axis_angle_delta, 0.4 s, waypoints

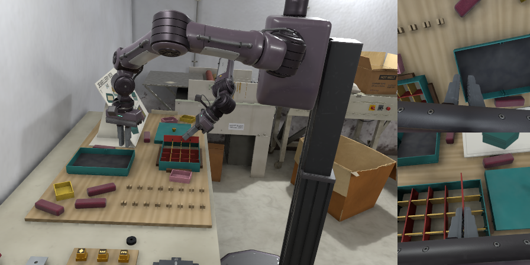R 401 -31 82, 68 19 -71, 27 -96 0, 2. L 556 198 124, 0 0 -100, 100 -1 0, 13. Base. Camera 85 1108 592, 21 -90 -38, -97 -25 6

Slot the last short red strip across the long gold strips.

right position: 0.0 0.1 -0.7; gripper: 0.0
left position: 0.0 0.0 0.0
base: 0.0 0.0 0.0
